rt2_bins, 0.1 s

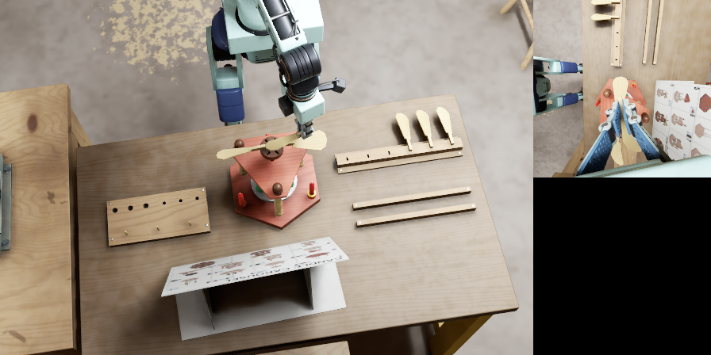R 494 44 306, -3 4 -100, 95 32 -1, 7. Base. Camera 1286 -96 1747, -43 2 -90, 14 99 -4

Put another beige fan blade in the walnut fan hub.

0 133 111 127 130 130 152 255 128 128 128
